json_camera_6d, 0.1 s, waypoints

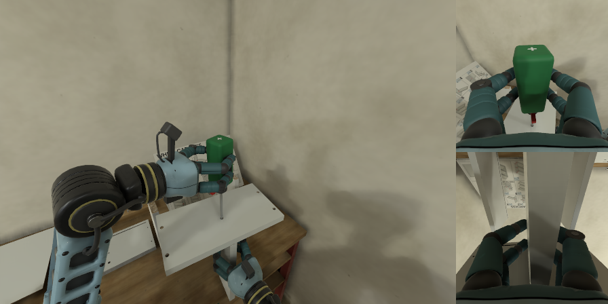R -13 256 484, -53 -39 75, -85 25 -47, 10, tips 19 -12 130, 19 15 130, -19 15 131, -19 -12 130. L -15 23 365, 72 -16 68, 69 34 -64, 34, tips 20 24 130, 19 -26 130, -19 -25 130, -19 25 131. Base. Head -14 28. Camera 638, 0 -88 -47
{"right": {"position": [-0.013, 0.256, 0.484], "rotation": [0.000, 0.885, 0.466, -0.846, 0.248, -0.471], "gripper": 0.010, "thumb": [0.019, -0.012, 0.130], "index": [0.019, 0.015, 0.130], "middle": [-0.019, 0.015, 0.131], "ring": [-0.019, -0.012, 0.130]}, "left": {"position": [-0.015, 0.023, 0.365], "rotation": [0.129, -0.925, -0.358, 0.685, 0.344, -0.642], "gripper": 0.034, "thumb": [0.020, 0.024, 0.130], "index": [0.019, -0.026, 0.130], "middle": [-0.019, -0.025, 0.130], "ring": [-0.019, 0.025, 0.131]}, "base": [0.000, 0.000, 0.000], "head": [-0.245, 0.485]}

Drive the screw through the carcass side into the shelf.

{"right": {"position": [-0.012, 0.255, 0.484], "rotation": [-0.008, 0.884, 0.467, -0.840, 0.248, -0.483], "gripper": 0.000, "thumb": [0.019, 0.023, 0.107], "index": [0.019, -0.035, 0.076], "middle": [-0.019, -0.036, 0.078], "ring": [-0.019, 0.036, 0.073]}, "left": {"position": [-0.014, 0.032, 0.373], "rotation": [0.137, -0.926, -0.352, 0.673, 0.348, -0.653], "gripper": 0.020, "thumb": [0.019, -0.017, 0.104], "index": [0.019, 0.029, 0.085], "middle": [-0.019, 0.030, 0.084], "ring": [-0.019, -0.030, 0.084]}, "base": [0.000, 0.000, 0.000], "head": [-0.248, 0.488]}
